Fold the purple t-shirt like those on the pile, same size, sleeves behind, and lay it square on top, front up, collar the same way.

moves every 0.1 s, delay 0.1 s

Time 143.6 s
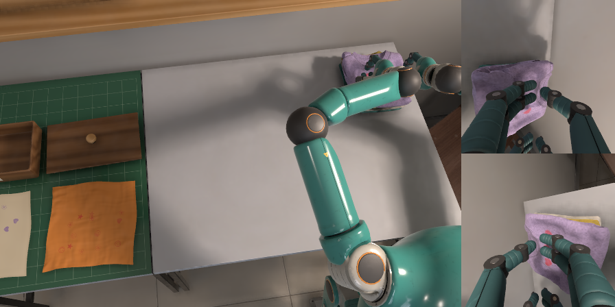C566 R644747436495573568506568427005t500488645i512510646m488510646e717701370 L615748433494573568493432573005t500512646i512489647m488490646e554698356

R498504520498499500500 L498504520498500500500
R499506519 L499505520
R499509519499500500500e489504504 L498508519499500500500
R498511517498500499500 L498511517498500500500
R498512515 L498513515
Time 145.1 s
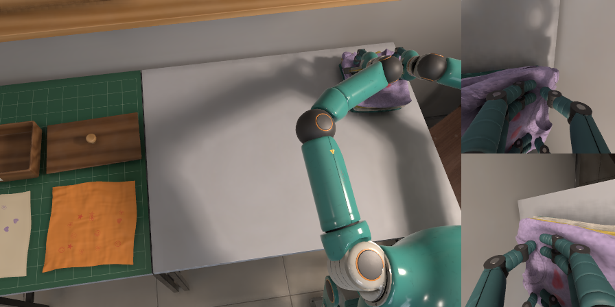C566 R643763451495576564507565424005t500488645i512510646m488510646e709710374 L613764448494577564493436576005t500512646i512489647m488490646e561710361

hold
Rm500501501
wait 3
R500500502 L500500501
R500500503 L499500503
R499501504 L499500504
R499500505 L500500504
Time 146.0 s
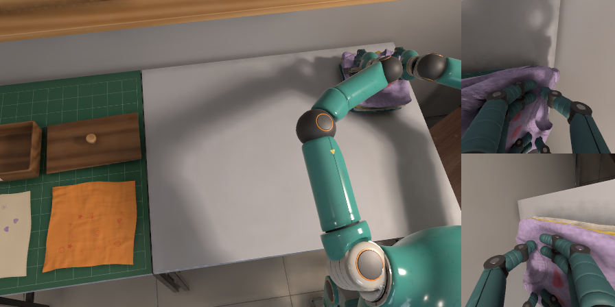C566 R643763452495576564507564424005t500488645i512510646m488511647e709711374 L613764449494577564493436576005t500512646i512489647m488490646e562710362

R500500505 L500500504
R500500505 L499500505
R500500505 L499500505
R499500505 L499500504
R500500504 L500500503
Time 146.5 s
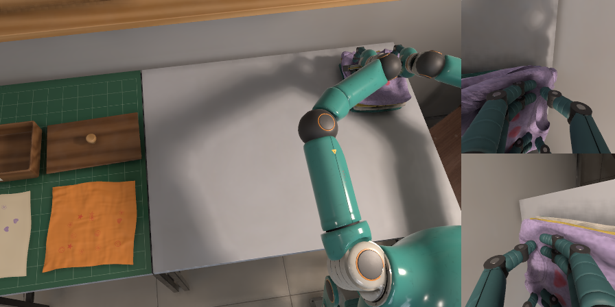C566 R643763454495576564507564424005t500488645i512510646m488511647e707711375 L613764451494577564493436576005t500512646i512489647m488490646e563711362

R500501503 L500500503
Rm500500499
R499500501
hold
hold
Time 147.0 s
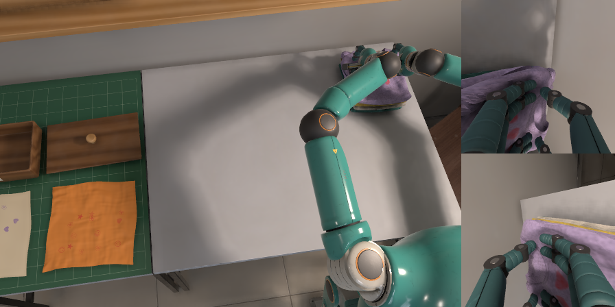C566 R643763456495576564507565424005t500488645i512510646m488511646e706712375 L613764453494577564493436576005t500512646i512489647m488490646e563711362

hold
hold
hold
Rm500500501
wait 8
Rm500499500
hold
hold
hold
hold
hold
Rm500500499
hold
hold
Rm500501500
hold
hold
hold
hold
Rm500500501
hold
Rm500500501
hold
hold
hold
hold
Rm500500499
hold
hold
R500496500 L500496500
R500491500 L500491500
R500487499 L500487499500501501500
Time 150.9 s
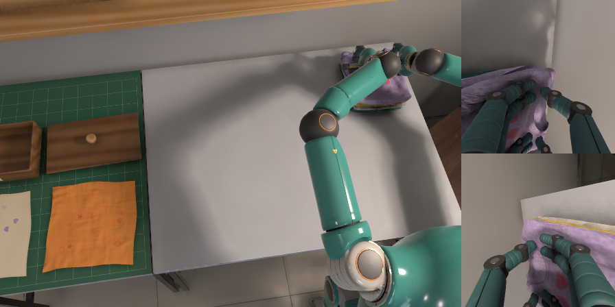C566 R643762456495576564507565424005t500488645i512510646m488511646e707711375 L613763453495577564493436576005t500512646i512489647m488490646e563710362

R500486498500501500500 L500486498
R501485496 L501485496e498488496
R501484493501500501500 L501484494501500500500
R501483488502500501500e510486495 L501483488502500500500
R502484483502500500500 L501484483502500500500
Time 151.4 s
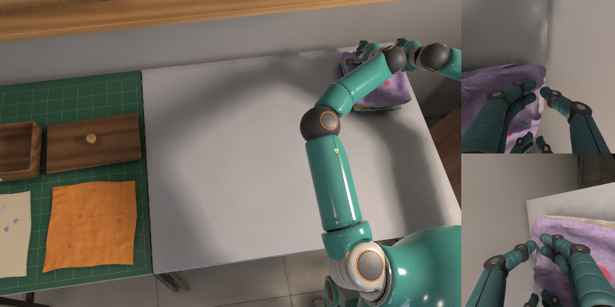C566 R643754453494576565506565425005t500488645i512510646m488511646e709706373 L613755450494576565494435576005t500512646i512489647m488490646e561704360

R502488480502500500500 L501488480502500500500
R502492480502500500500 L502493480502500500500
R502495480502500500500 L502495480503499501500
R501496480502500500500 L503496480
R502497480502500500500 L502498480502500500500
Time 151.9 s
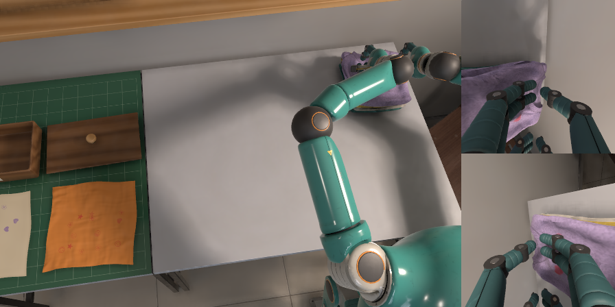C566 R644748442494573568506569427005t500488645i512510646m488511646e715702371 L614749440494572569494431572005t500512646i512489647m488490646e556700357

R501498480502500500500 L502498481502500500500
R502498482502500500500 L501499482502500500500
R501499483502500501500 L502499483
R502500485 L501500485501500500500
R501500488501500500500 L501500489
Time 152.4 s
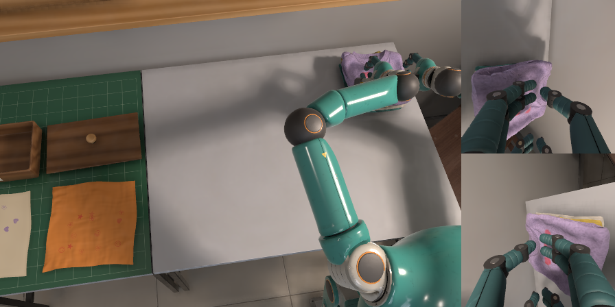C566 R645747432494570571505572430005t500488645i512510646m488511646e720700369 L615749430494570571494429570005t500512646i512489647m488490646e551698355

R500500494 L501500494
hold
hold
hold
R500503499 L500503500501500501500
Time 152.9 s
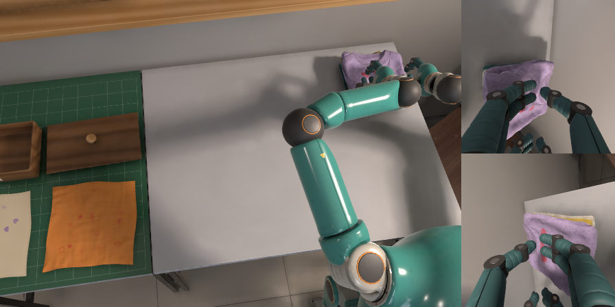C566 R645747430494569572506572431005t500488645i512510646m488511646e720700369 L615748427494570571494428570005t500512646i512489647m488490646e551698355

R500506499 L500506499
R501509499501500500500 L500509499501500500500e500500500
R500510499 L500510499
R500511499501500500500 L501511499502500500500
R500512499502500500500e499503501 L501513499502500500500
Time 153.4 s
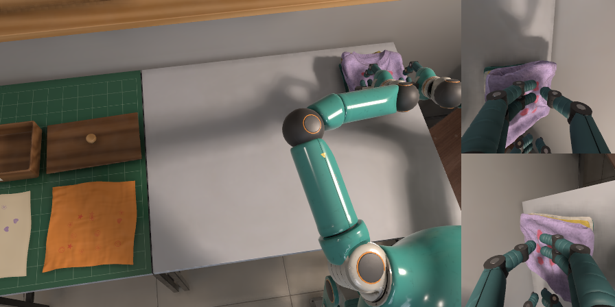C566 R645751430494569572506573432005t500488645i512510646m488511646e720702369 L615752427493568573495427568005t500512646i512489647m488490646e551698355

R500514500 L500514500
R500514500 L500514500501500500500
R500513501 L500514501
R500513501 L500513502
R499512502 L499512502
